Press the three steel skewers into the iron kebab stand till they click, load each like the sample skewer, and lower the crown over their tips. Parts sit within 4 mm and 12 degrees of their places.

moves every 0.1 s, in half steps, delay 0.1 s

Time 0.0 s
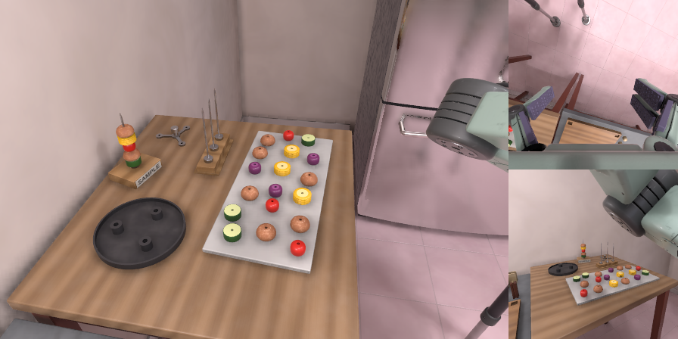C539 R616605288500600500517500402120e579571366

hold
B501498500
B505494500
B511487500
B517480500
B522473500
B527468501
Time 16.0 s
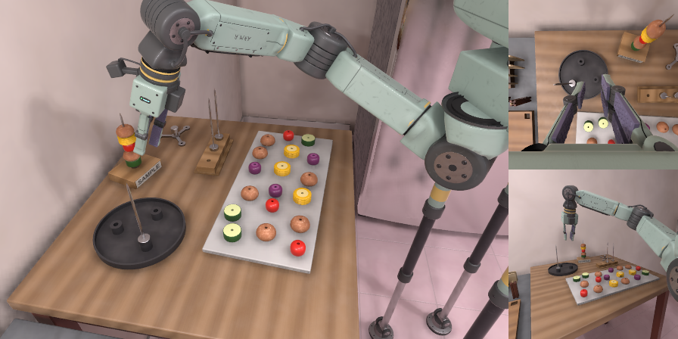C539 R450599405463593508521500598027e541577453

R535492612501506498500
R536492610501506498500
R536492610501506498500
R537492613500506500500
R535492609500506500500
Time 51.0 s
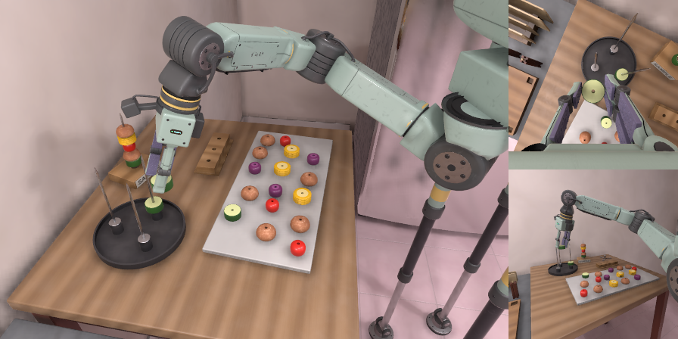C539 R456606383464593490475501597038e537579450

R432484491499486502500
R462500495499492502500
hold
hold
R499500502
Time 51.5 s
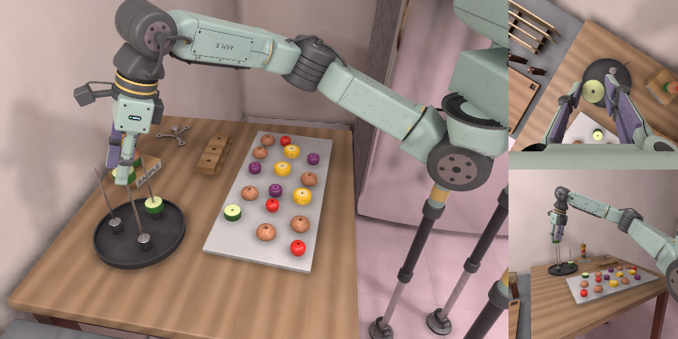C539 R442601381466593486466501594038e530579439

hold
hold
R501506498502500501500
R499514497
R498520499
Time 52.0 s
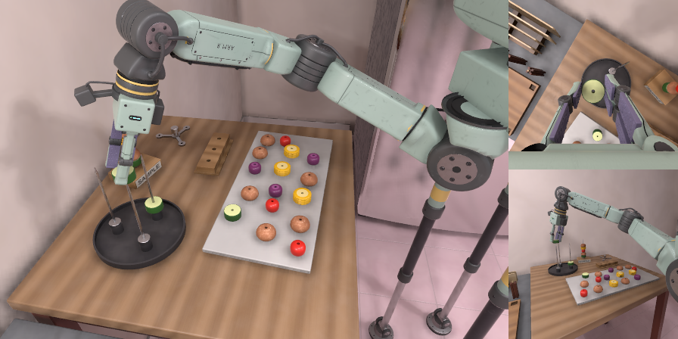C539 R442601381465593487466500594038e530579439

R498524499
R500538500
R500558500
R500582500
R500600500
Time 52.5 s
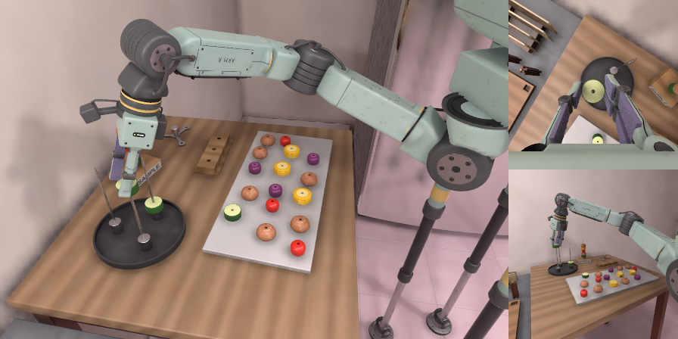C539 R442612381465593487466500594038e530585443

R500610500e498560526
R500608500
R500592500
R500568500500500500510
R500538500
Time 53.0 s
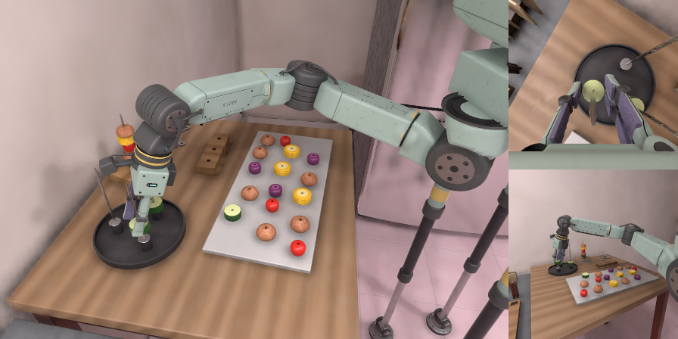C539 R442638380465593487466500594038e530598448

hold
hold
hold
hold
hold
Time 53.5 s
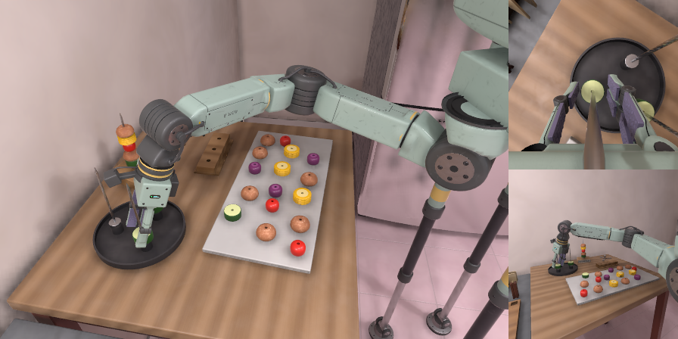C539 R442641381465593487466500594048e530599448

R509482505500504500500
R521468511500508500500
R549470524500516500500
R572488534498524499500
R587500542498528499500
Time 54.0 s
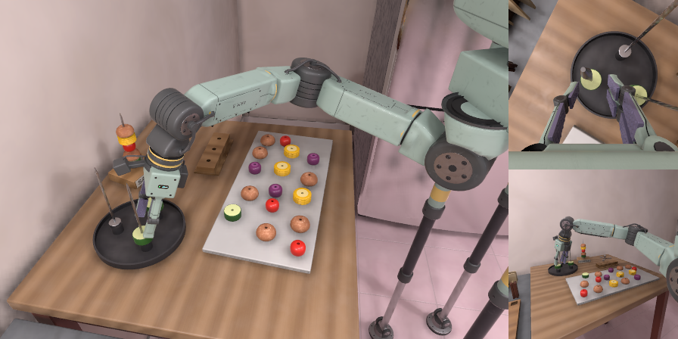C539 R449636384464593490474500597048e532595451

R590506544500530500500
R596508545501532498500
R595508544501530498500
R595508544499530497500e555494545
R591508542499530497500e556496544
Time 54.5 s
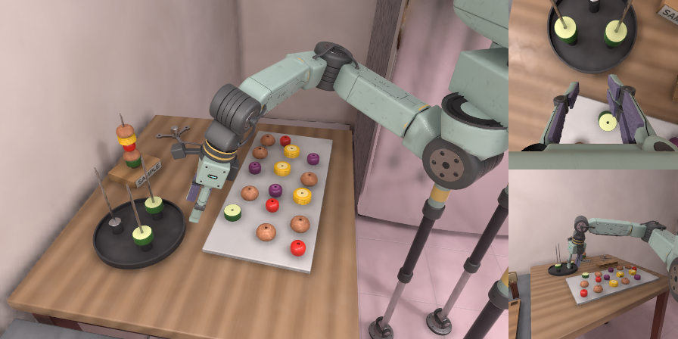C539 R472637395462592500500500600048e547592466

R580506536499528497500e548492533
R562504529501520498500e539494525
R536502517501512498500
hold
hold
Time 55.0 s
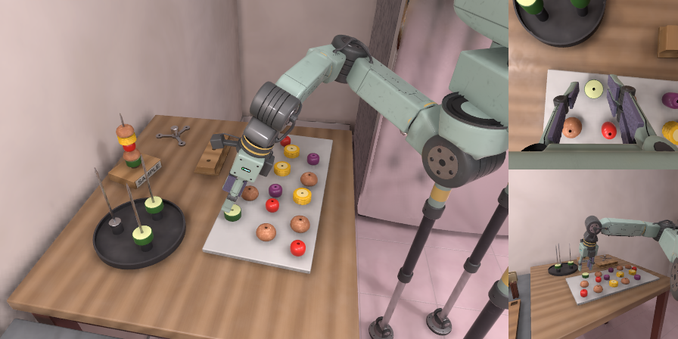C539 R488638402463593506518501598048e558591474

hold
R500518500
R501536503501500498500
R501546503
R500540500
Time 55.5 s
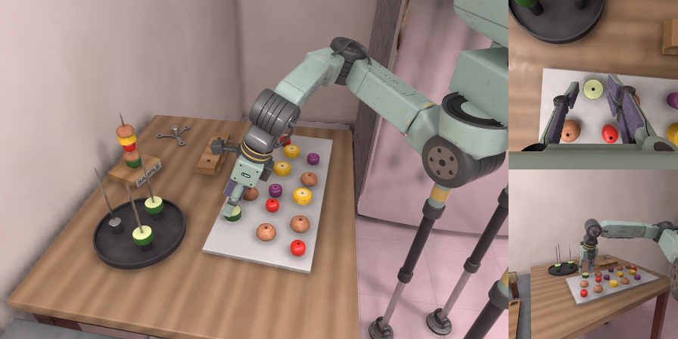C539 R488643402464593507518500598048e558592474

R501524498
hold
hold
R500500500500500500489
hold
hold
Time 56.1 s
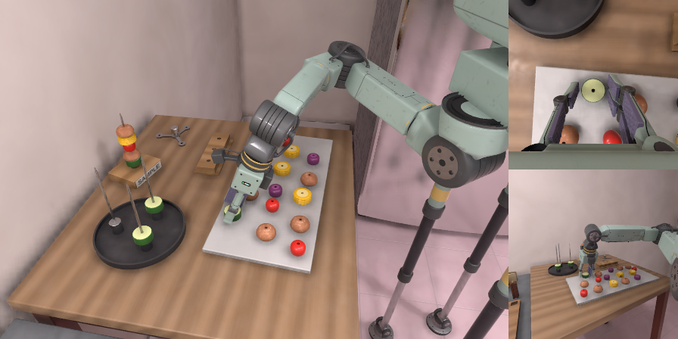C539 R488647402464593507518500598048e557595475

hold
hold
hold
R496470500
R487440500500498500500
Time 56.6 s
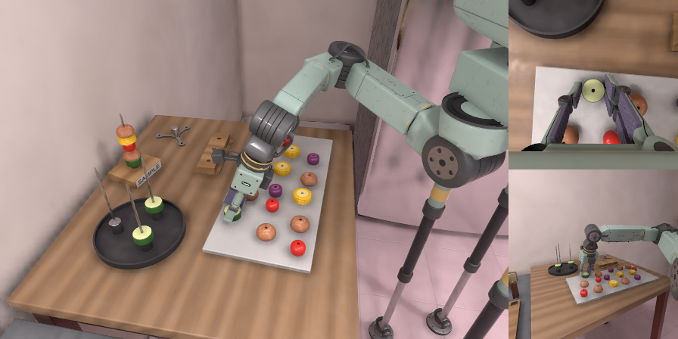C539 R488647402464593507518500598038e557595475

R464418495500494500500
R441412491500490500500
R424412489500488500500
R422416490500488500500
R420416489499488502500
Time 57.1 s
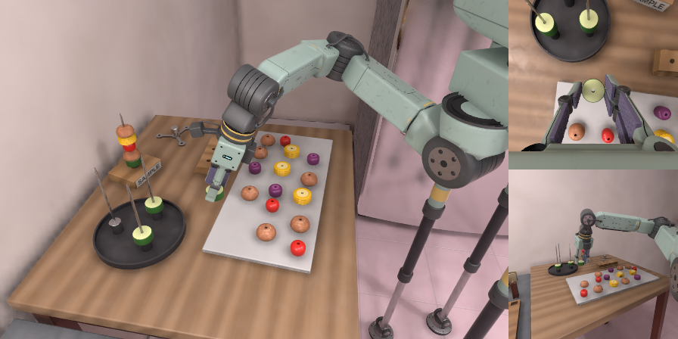C539 R477628401464593505512500599038e553587469

R420416489499488502500
R418416488501488503500
R414422488501486503500
R406438486501486503500
R397456486501484503500
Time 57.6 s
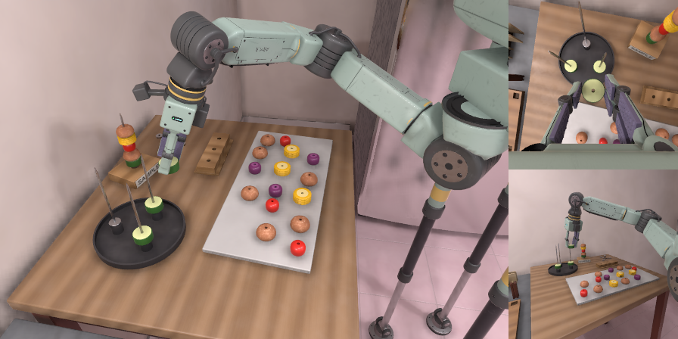C539 R456607398464593500500500600038e541579455

R390476485501484503500
R385490486501482503500
R400502487501486503500
R420506489501488503500
R454504493
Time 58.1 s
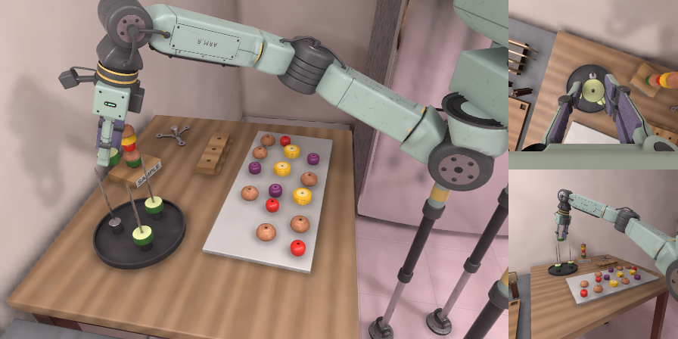C539 R429601394464593494486501599038e527578432

R482502500
hold
hold
R498508499
R498514499
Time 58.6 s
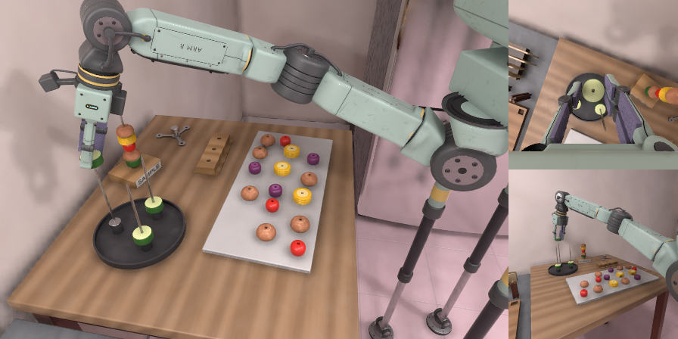C539 R423601393464593494483500599038e524579425

R500518500
R500522500
R500538500
R500560500
R499584502
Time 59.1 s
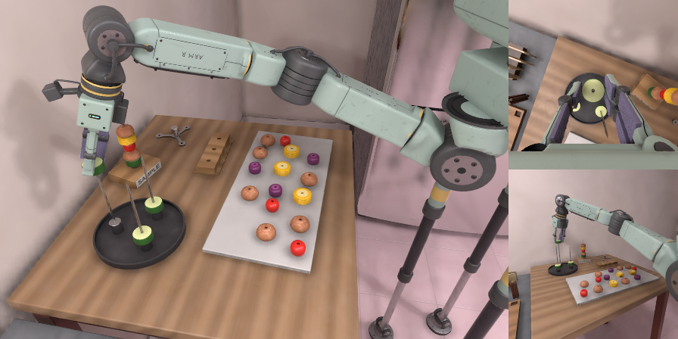C539 R423608393463593494483500599038e524583430

R499602502
R500612500
R500608500
R500592500e499554522
R500570500500500500510
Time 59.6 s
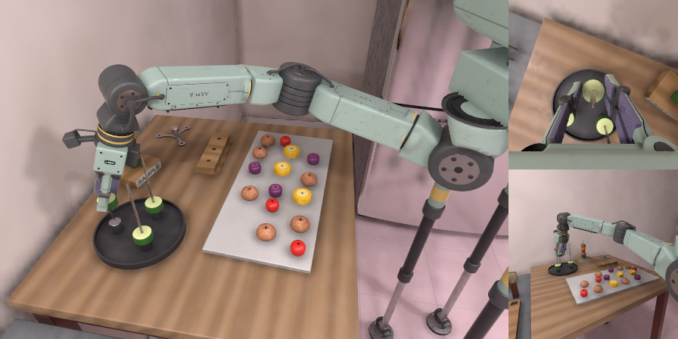C539 R423631393463593494483500599038e524593437

R500540500
R500514500
hold
hold
hold
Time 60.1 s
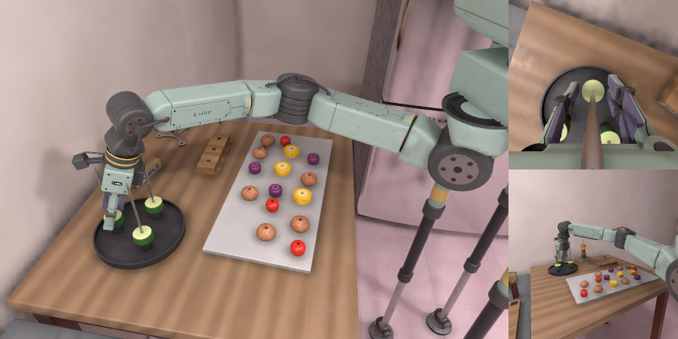C539 R423641393463593494483500599048e524599439

R500472500
R502442501
R512410504499502502500
R523400508500504500505
R532396512500506500500
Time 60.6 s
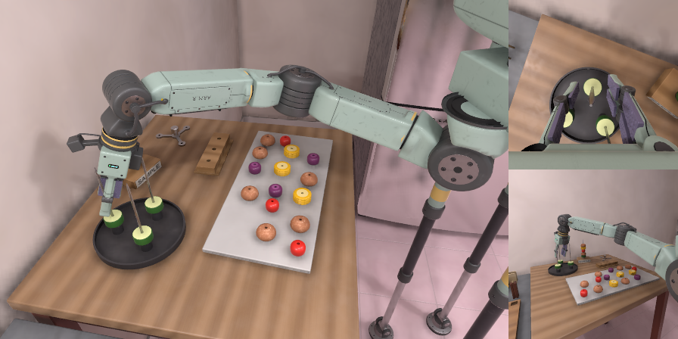C539 R426626394463593494485500599049e526591439

R540400515500508500500
R548402517500510500500
R556414519500510500500
R573448525501514498500
R585488532499518497500
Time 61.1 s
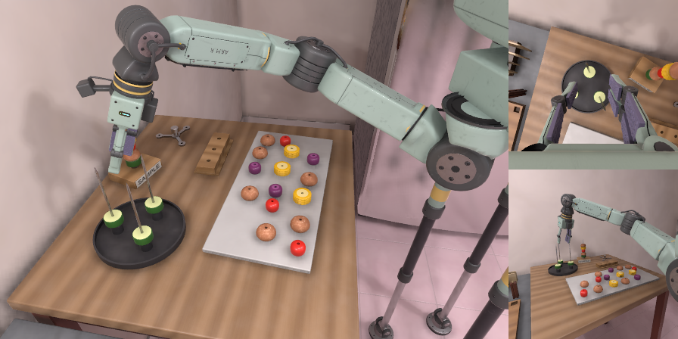C539 R439604398462592498494500600053e533579445

R591526533498520499500
R593550534498518499500
R589560529499518497500
R588562531499518497500
R589564529501518498500e555526559
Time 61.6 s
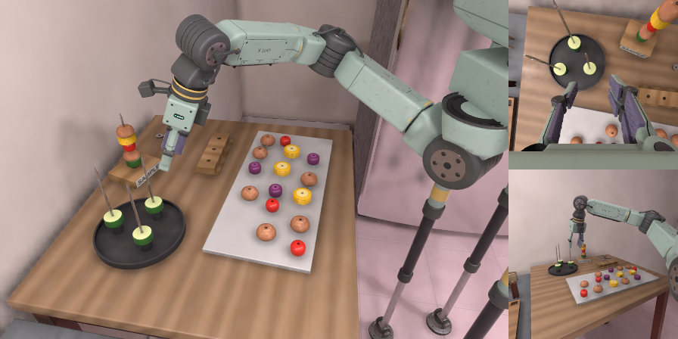C539 R462614406462592504511500599053e549581464

R588566531499518497500
R589564529499518497500
R590564532499518497500
R589562529499518497500
R584562529499516497500
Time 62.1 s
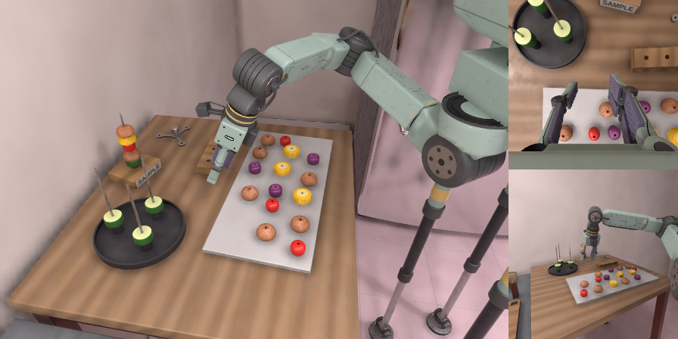C539 R483628413463592509525500597053e561587475

R577556525499514497500
R559542520501512498500
R533524511
hold
R500502500
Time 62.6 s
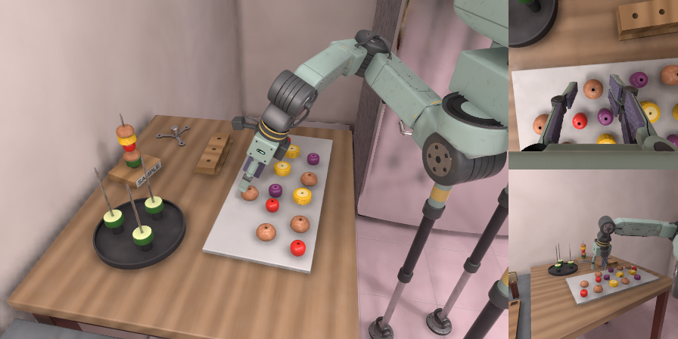C539 R497639418464593513534500594053e574591482

hold
R500504500
R500518500
R502534501498502499500
R500542500
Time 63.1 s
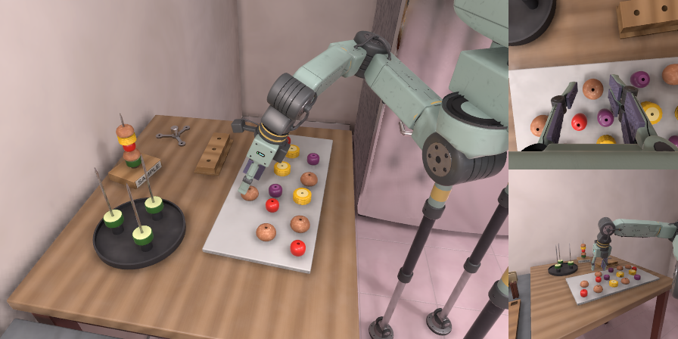C539 R497641418465593513534500594053e574591482

R500540500
R501524498
hold
hold
R500498500500500500486
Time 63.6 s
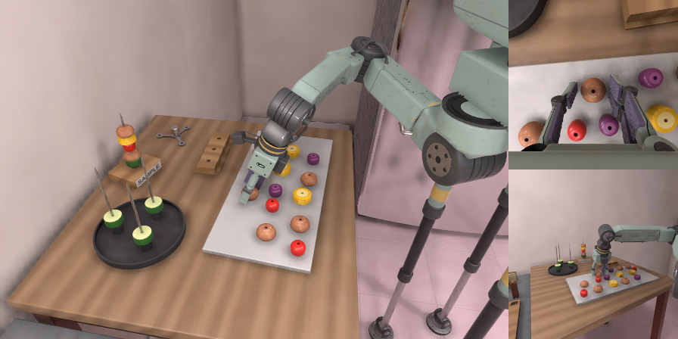C539 R498648418465593512535500594053e573595483

hold
hold
hold
hold
hold
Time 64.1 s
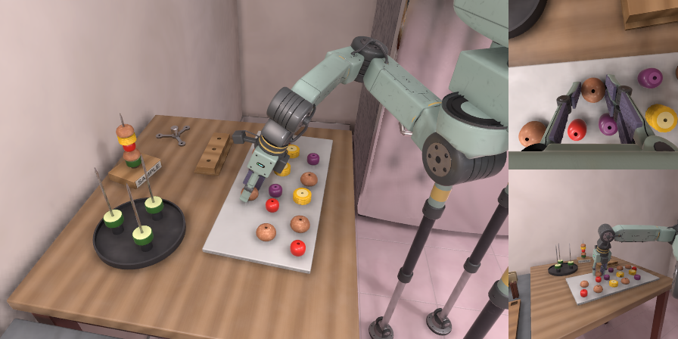C539 R498647418465593513535500594041e573595483

hold
R496472500
R486440497
R460420490
R435420481
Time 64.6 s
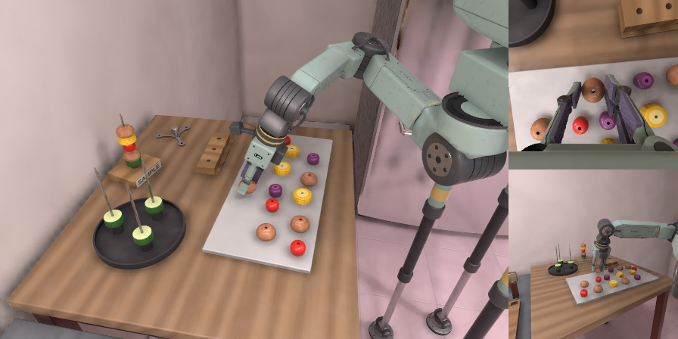C539 R494637417465593512535500594040e571590480

R417422476
R413424476
R413426476
R411424475
R411426475
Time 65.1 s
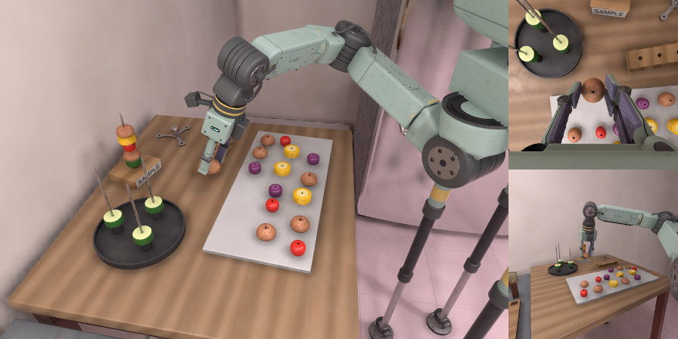C539 R472618411466593512535500594040e554580467

R411424475501500503500e440474434
R410430477
R407436475
R415462477
R424482480
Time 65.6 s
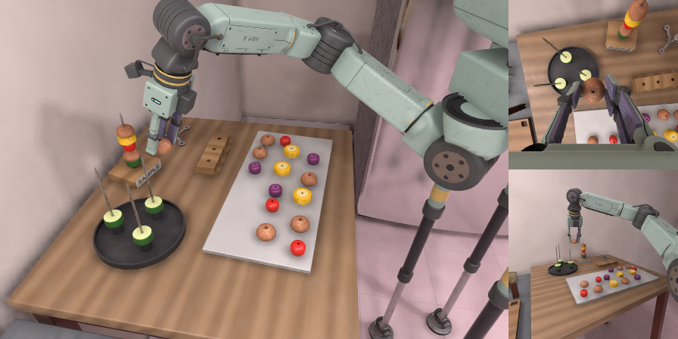C539 R449601405466593512535500594040e539574448

R456498490
R481500497
hold
hold
hold
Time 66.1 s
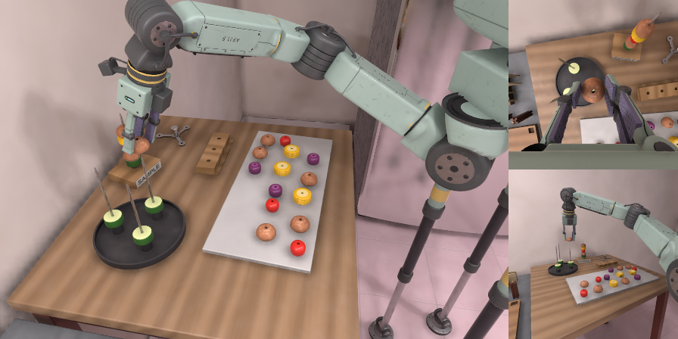C539 R443601404465593513535500594040e535574443

hold
R500508500
R499516497
R499520497
R500522500
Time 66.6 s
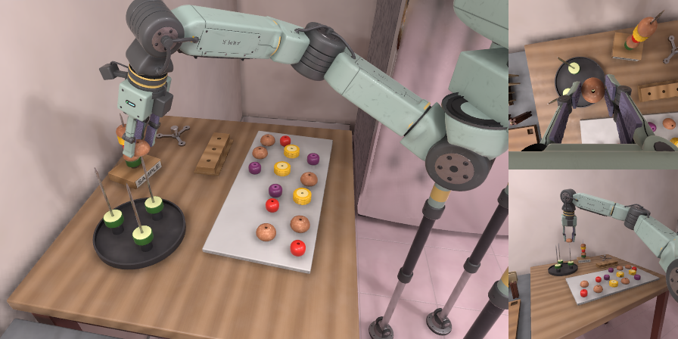C539 R443603403465593513535500594040e535575444

R502532501
R500546500
R500570500
R500590500
R500602500
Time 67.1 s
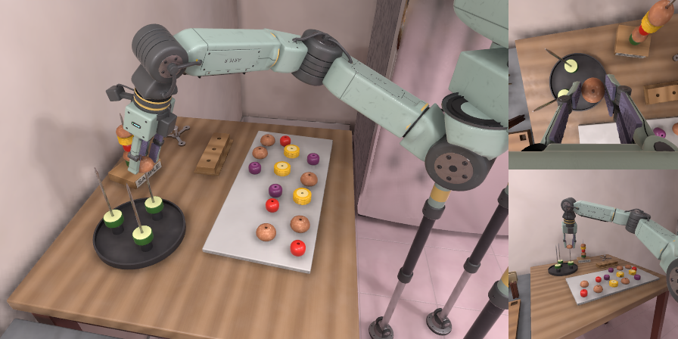C539 R444615403465593513535500594040e535579447

R500598500
R500582500
R500562500500500500512
R500534500
hold
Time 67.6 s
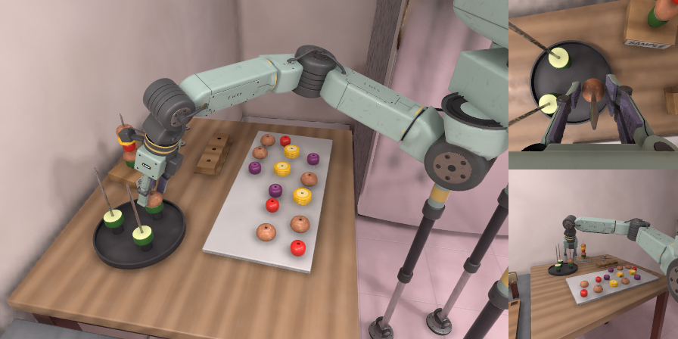C539 R443637403465593513535500594048e534590452

hold
hold
hold
hold
R508478498
R519460494500504500500
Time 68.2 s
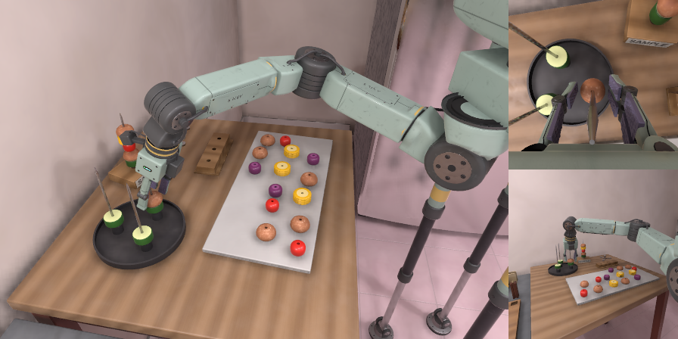C539 R444636403465593513535500594052e535589452

R550464488500512500500
R578488481500518500500
R597506475500522500500e524490524
R605514472500526500500
R608518472501526498500
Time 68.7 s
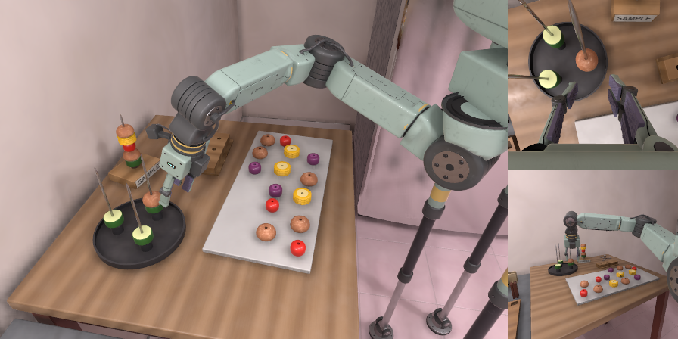C539 R460632399466592517547501588052e539585456

R608516472501526498500
R608516472499526497500
R611518471499528497500
R608518472499526497500
R605516472499526497500
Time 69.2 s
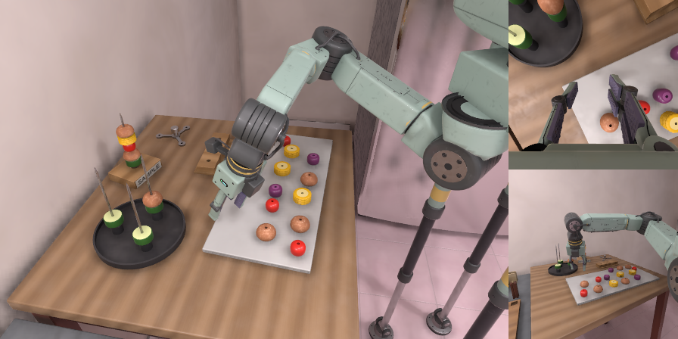C539 R488636391471592525566501575052e543581458

R595514476499524497500
R574512481501518498500
R544508490501510498500
hold
hold
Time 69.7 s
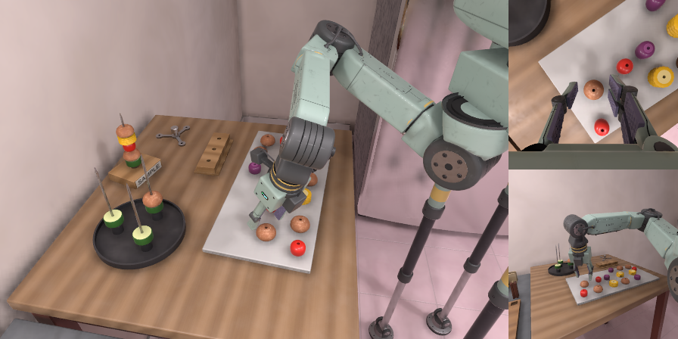C539 R506639387475592529576500565052e544577457

hold
R501518498e493514501
R504534497498502499500e488522501
R503544499
R500540500
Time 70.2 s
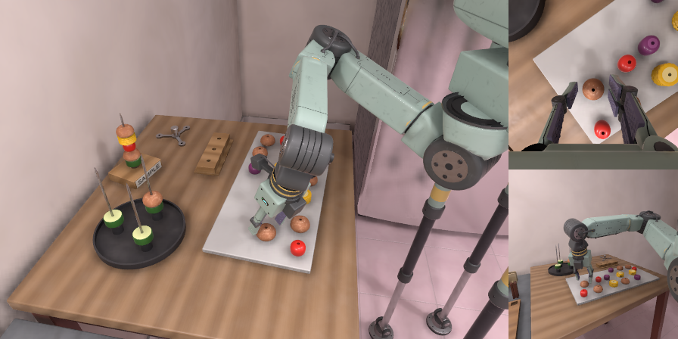C539 R507643386476593528577500564052e542580457

R500526500
hold
hold
R500500500500500500487
R500500500
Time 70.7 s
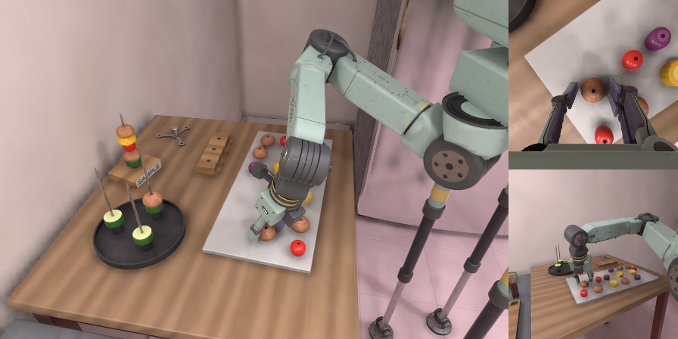C539 R507647386476593528577500564051e541582457

hold
hold
hold
hold
hold
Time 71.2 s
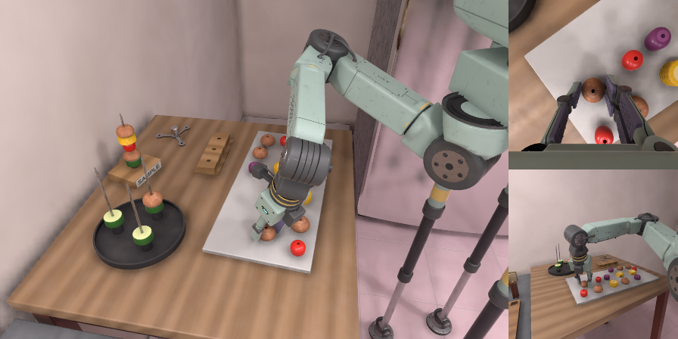C539 R507647386476593528577500564040e541582457

hold
R496472500500498500500
R487446500500496500500
R461430497500492500500
R435428495500486500500
R416430491500480500500
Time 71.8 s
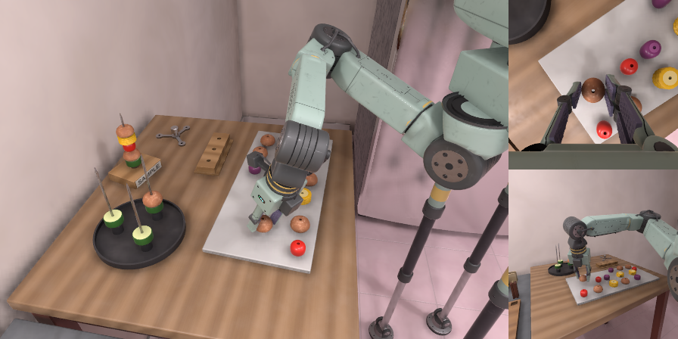C539 R503639386475593528575500566040e542579456

R411434493500478500500
R411436493500478500500
R409438492501478503500
R408436489501478503500
R407436491501478503500
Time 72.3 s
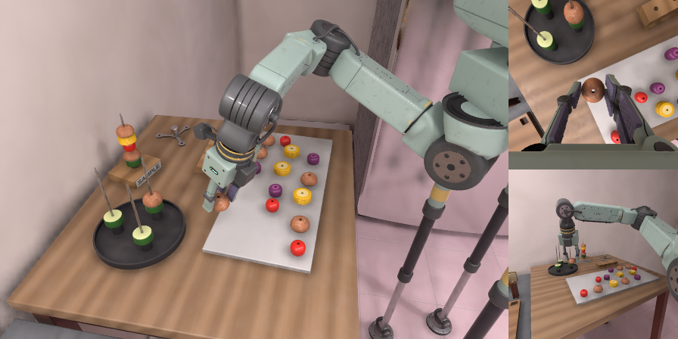C539 R481621384472593523562500579040e539575450

R406436493499478502500
R407438491499478502500
R405442490501478503500
R404448489501478503500
R412468491501480503500
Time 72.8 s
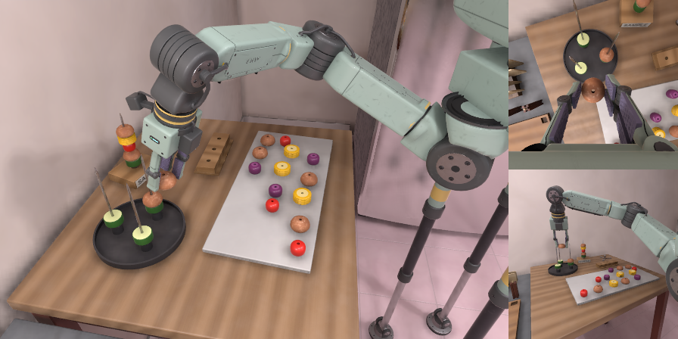C539 R457605382468593516546500589040e533572439

R427486493501482503500
R458500498
R482502500501496503500
hold
hold
